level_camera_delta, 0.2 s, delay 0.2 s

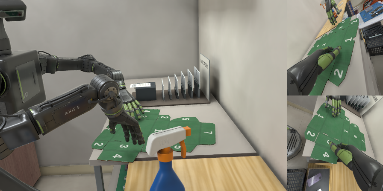R -105 394 746, -12 98 -18, 48 21 85, 21, tips 69 88 87, 31 119 116, 5 127 123, -20 120 117, -43 99 104. L -113 455 1138, 7 99 -13, -46 15 88, 29, tips 69 -88 87, 32 -131 108, 15 -132 120, -18 -127 114, -47 -112 94. Base. Camera 1272, -2 29 96, 100 7 0

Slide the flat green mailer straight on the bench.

R577515515500515499499t500501500i500500500m500500500r500500500l499503497 L576480565524501514502t500501500i500500500m490495497r497494495l500500500
